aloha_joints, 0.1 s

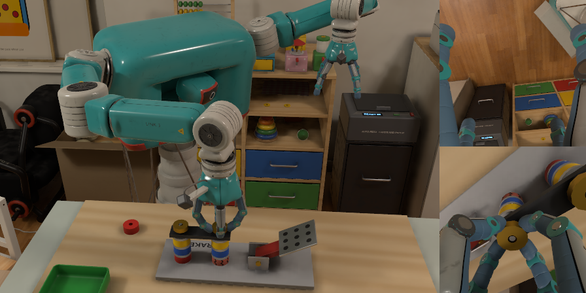R joints 96 41 -73 58 95 -95 -115, 608 -206 107, -1 0 -100, -89 46 0, 22, tips 0 -18 122, 17 0 123, 0 18 123, -18 0 122. L joints 92 91 -60 126 -65 98 -31, 353 322 183, 0 0 -100, 0 -100 0, 126, tips 0 73 123, 73 0 123, 0 -73 123, -73 0 123. Torso joints 299. Camera 1215 -562 684, -75 44 -50, 52 86 -2
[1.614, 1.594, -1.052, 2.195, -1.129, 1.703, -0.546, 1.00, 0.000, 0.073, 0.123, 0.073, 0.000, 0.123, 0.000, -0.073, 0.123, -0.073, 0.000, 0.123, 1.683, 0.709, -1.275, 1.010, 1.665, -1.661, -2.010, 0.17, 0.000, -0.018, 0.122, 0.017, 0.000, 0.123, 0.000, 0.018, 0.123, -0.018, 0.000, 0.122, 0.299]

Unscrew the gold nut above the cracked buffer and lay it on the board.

[1.610, 1.592, -1.055, 2.196, -1.133, 1.699, -0.547, 1.00, 0.000, 0.073, 0.123, 0.073, 0.000, 0.123, 0.000, -0.073, 0.123, -0.073, 0.000, 0.123, 1.674, 0.700, -1.257, 0.999, 1.647, -1.670, -2.494, 0.06, 0.000, -0.007, 0.117, 0.000, 0.000, 0.114, 0.000, 0.001, 0.114, -0.002, 0.000, 0.114, 0.300]
